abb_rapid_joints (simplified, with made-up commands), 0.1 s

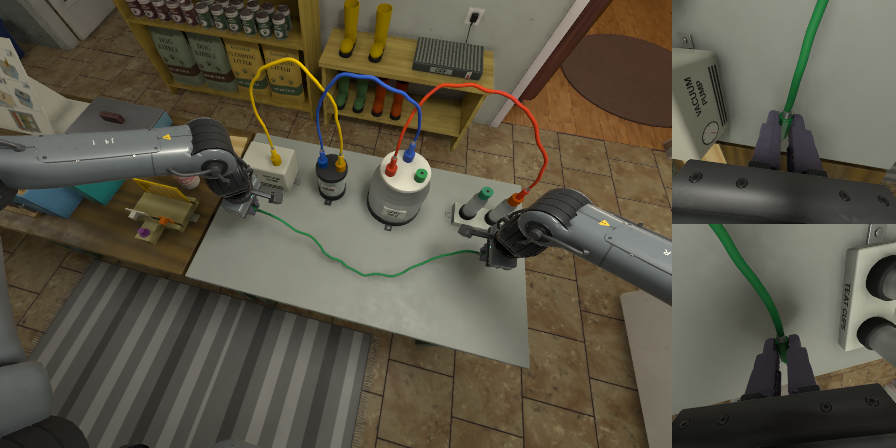R joints 95 42 -120 94 -63 -12 -131, 535 -314 68, 18 -15 -97, 98 4 18, 14. L joints 100 50 -120 105 -67 -11 -134, 496 324 102, 17 12 -98, -98 13 -15, 14. Torso joints 584. Base. Camera 219 15 735, 41 11 -91, 25 -97 0
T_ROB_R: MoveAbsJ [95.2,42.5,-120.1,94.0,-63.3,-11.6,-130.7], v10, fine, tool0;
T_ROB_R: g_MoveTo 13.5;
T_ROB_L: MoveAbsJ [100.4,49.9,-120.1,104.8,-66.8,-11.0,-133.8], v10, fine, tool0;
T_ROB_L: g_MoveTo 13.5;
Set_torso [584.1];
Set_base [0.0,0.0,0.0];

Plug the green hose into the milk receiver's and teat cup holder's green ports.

T_ROB_R: MoveAbsJ [95.5,51.2,-116.8,99.0,-57.4,-11.5,-127.4], v400, fine, tool0;
T_ROB_R: g_MoveTo 0.0;
T_ROB_L: MoveAbsJ [100.8,55.1,-116.1,107.9,-62.6,-8.6,-128.8], v300, fine, tool0;
T_ROB_L: g_MoveTo 0.0;
Set_base [0.1,0.0,0.0];
